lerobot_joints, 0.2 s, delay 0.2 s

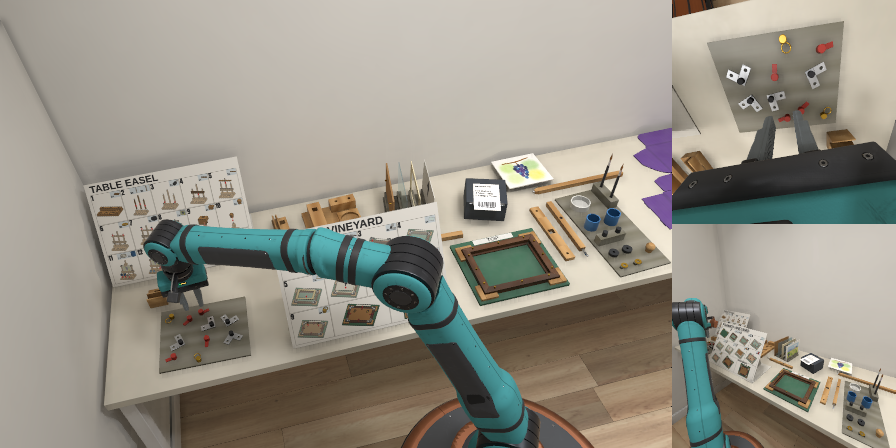R joints -60 22 79 -1 79 55, 463 705 889, 1 -1 -100, -9 100 -1, 26. Base. Camera -475 451 2008, 70 -10 -70, -20 -98 -6
{"j1.pos": -60.4, "j2.pos": 21.7, "j3.pos": 79.2, "j4.pos": -0.7, "j5.pos": 79.1, "j6.pos": 55.2, "grip.pos": 24, "forward.pos": 0.0, "left.pos": 0.0, "turn_left.pos": 0.0}

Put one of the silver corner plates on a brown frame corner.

{"j1.pos": -64.6, "j2.pos": 25.4, "j3.pos": 79.2, "j4.pos": -0.3, "j5.pos": 75.3, "j6.pos": 59.5, "grip.pos": 24, "forward.pos": 0.0, "left.pos": 0.0, "turn_left.pos": 0.0}
